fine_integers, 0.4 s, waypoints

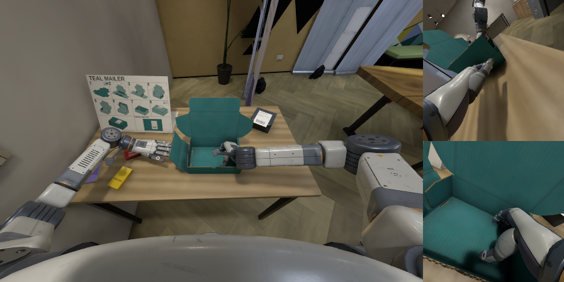R 494 -55 798, 5 26 -96, 100 -1 4, 80, tips 19 -1 124, 21 93 126, 4 94 125, -11 93 121, -27 96 106. L 478 254 800, 1 -32 -95, 0 95 -32, 26, tips 55 -104 74, 26 -140 101, 4 -151 105, -18 -145 97, -39 -121 88. Base. Head 0 52. Camera 120 2 1401, 62 0 -79, 0 -100 0
49438,-5508,79803,-21078,-20928,-3266,7977,1900,-113,12412,2106,9301,12591,427,9426,12450,-1128,9332,12098,-2730,9623,10649,47794,25414,80034,-33,30880,-5154,2645,5522,-10411,7429,2633,-14039,10086,419,-15072,10493,-1801,-14523,9704,-3942,-12090,8788,0,0,0,5,9069

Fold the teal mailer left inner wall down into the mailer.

49312,-5878,78003,-20910,-20718,-3111,7853,1490,3,12428,2101,9322,12588,394,9406,12486,-1216,9554,12197,-2798,9683,10603,47980,21386,82175,-56,31018,-4901,2851,5530,-10412,7420,2661,-14326,9701,505,-15566,9907,-1808,-14510,9719,-3998,-12303,8498,-1,2,2,9,9068
